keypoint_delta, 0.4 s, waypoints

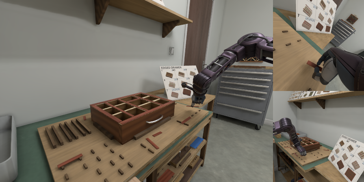R 331 268 686, -14 98 10, 57 0 82, 3, tips 15 26 91, 15 46 93, 6 38 53, -8 34 48, -18 35 43. Base. Camera 322, 0 25 97, 100 0 0

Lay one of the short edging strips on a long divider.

R468443500497499496485499492t501506497i501494497m500500500r500500500l500500500 B500500500
